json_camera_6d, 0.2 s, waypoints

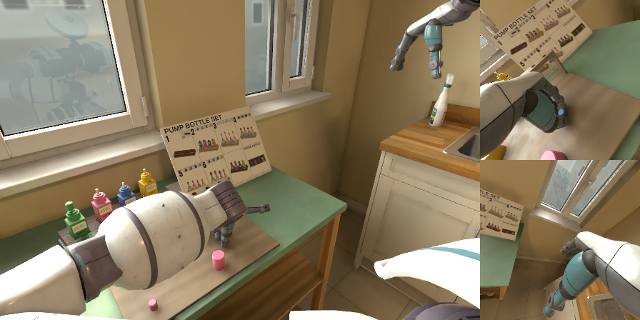R 502 -263 780, 2 89 46, -24 -44 86, 119, tips 21 -14 152, 30 130 154, 6 130 155. L -51 227 810, -1 86 51, 30 49 -82, 11, tips 21 -39 154, 34 -74 155, 9 -66 155. Base. Camera 1455, -2 -89 -46
{"right": {"position": [0.502, -0.263, 0.780], "rotation": [-0.970, 0.126, -0.207, -0.242, -0.444, 0.863], "gripper": 0.119, "thumb": [0.021, -0.014, 0.152], "index": [0.030, 0.130, 0.154], "middle": [0.006, 0.130, 0.155]}, "left": {"position": [-0.051, 0.227, 0.810], "rotation": [0.955, -0.146, 0.260, 0.298, 0.493, -0.817], "gripper": 0.011, "thumb": [0.021, -0.039, 0.154], "index": [0.034, -0.074, 0.155], "middle": [0.009, -0.066, 0.155]}, "base": [0.000, 0.000, 0.000]}

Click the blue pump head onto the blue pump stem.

{"right": {"position": [0.501, -0.263, 0.781], "rotation": [-0.970, 0.125, -0.207, -0.241, -0.445, 0.862], "gripper": 0.119, "thumb": [0.021, -0.014, 0.152], "index": [0.030, 0.130, 0.154], "middle": [0.006, 0.130, 0.155]}, "left": {"position": [-0.052, 0.229, 0.813], "rotation": [0.950, -0.150, 0.272, 0.310, 0.498, -0.810], "gripper": 0.000, "thumb": [0.021, -0.045, 0.154], "index": [0.034, -0.071, 0.155], "middle": [0.009, -0.065, 0.155]}, "base": [0.000, 0.000, 0.000]}
